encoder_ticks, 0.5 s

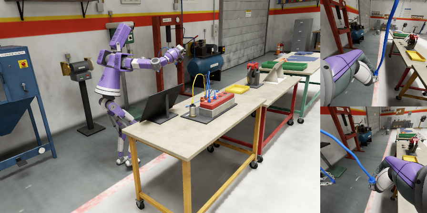R joints 95 63 -49 66 109 -81 4, 547 -357 373, -13 57 -81, 98 19 -3, 8, tips 14 31 124, 15 62 125, 7 45 63, -10 38 58. L joints 80 10 -71 112 12 -102 120, 503 -101 262, 38 -48 -79, -84 -54 -8, 3, tips 15 -34 124, 16 -57 125, 7 -45 63, -10 -38 58. Torso joints 490. Base. Camera -1050 -2119 791, 57 74 -35, 78 -63 -7
3124,2761,1485,2797,3283,1132,2094,8,14,31,124,15,62,125,7,45,63,-10,38,58,2959,2159,1242,3320,2183,892,3408,3,15,-34,124,16,-57,125,7,-45,63,-10,-38,58,490,0,0,2048

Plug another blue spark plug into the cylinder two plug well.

3123,2764,1486,2800,3285,1131,2094,0,15,40,122,16,54,122,7,45,63,-10,38,58,2959,2158,1241,3322,2181,889,3409,0,17,-53,116,19,-37,117,7,-45,63,-10,-38,58,490,142,-23,1911
